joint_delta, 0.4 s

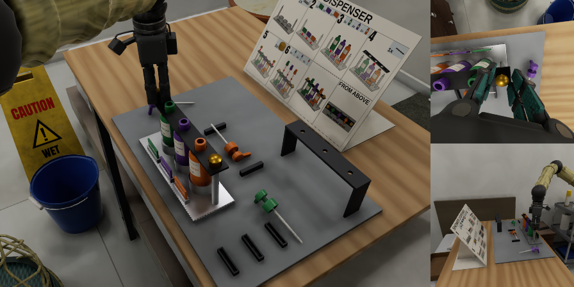R joints 127 23 60 104 -59 -71 77, 683 20 153, 0 0 -100, 17 99 0, 34. Torso joints 516. Camera 592 -685 653, 22 69 -69, 95 -30 0

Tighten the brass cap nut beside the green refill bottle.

R443523571497450444053500
